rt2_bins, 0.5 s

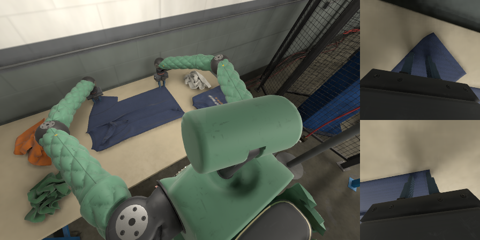R 948 -333 818, -14 0 -99, 0 -100 0, 31. L 1041 183 817, 13 0 -99, 0 -100 0, 31. Base. Camera 44 193 1828, 43 -38 -82, -55 -83 9

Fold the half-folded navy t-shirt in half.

0 128 128 125 127 127 128 191 128 128 125 128 128 128 191 128 128 128
